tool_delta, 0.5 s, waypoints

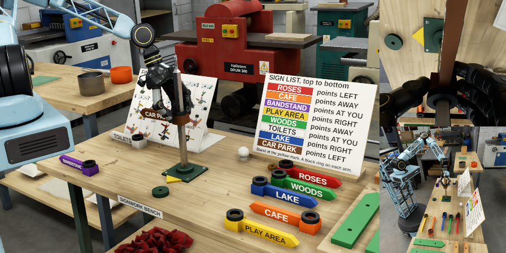R -86 490 1427, 31 93 -19, 58 -3 81, 37, tips 0 -30 176, 30 19 176, 0 31 179, -30 30 178. Base. Camera 711, -3 36 93, 100 7 0

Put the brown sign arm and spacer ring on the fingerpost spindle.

R546498614499501500485t500529489i500493497m500478493r500480494 B500500500
